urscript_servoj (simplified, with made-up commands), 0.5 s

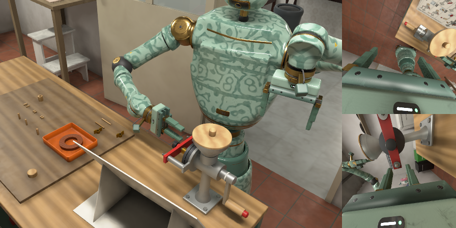R joints 45 50 -59 110 -48 28 -1, 467 -59 156, 27 96 -8, -2 -7 -100, 36. L joints 127 38 -95 73 163 -140 91, 528 266 379, 0 0 -100, 0 -100 0, 110. Torso joints 329. Base. Camera 1316 300 879, -74 -35 -57, -45 89 4
right: servoj([0.7786, 0.8782, -1.0247, 1.9164, -0.8352, 0.4813, -0.0110])
right: rq_move(172)
left: servoj([2.2091, 0.6583, -1.6611, 1.2804, 2.8396, -2.4367, 1.5965])
left: rq_move(0)
set_torso([0.329])
set_base([0.000, 0.000, 0.0000])

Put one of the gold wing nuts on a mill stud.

right: servoj([1.1137, 1.1114, -1.3325, 1.9898, -1.1243, 0.5616, 0.3569])
set_base([0.000, 0.000, 0.0005])
